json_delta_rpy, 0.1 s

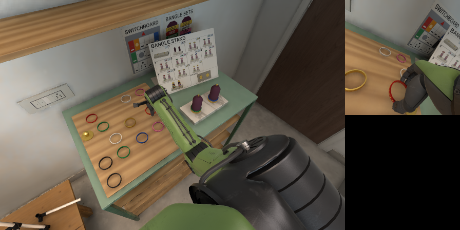R 592 -263 71, 0 3 -100, 93 -36 -1, 54, tips 16 12 124, 21 82 126, 4 80 126, -12 76 122. Base. Head -37 53. Camera 109 -44 707, 48 -36 -80, -60 -80 0

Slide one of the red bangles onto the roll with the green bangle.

{"arm": {"position": {"x": -7.0, "y": -13.3, "z": 2.1}, "rotation": {"roll": 0.3, "pitch": 0.0, "yaw": -3.7}, "grip": 0.41}}
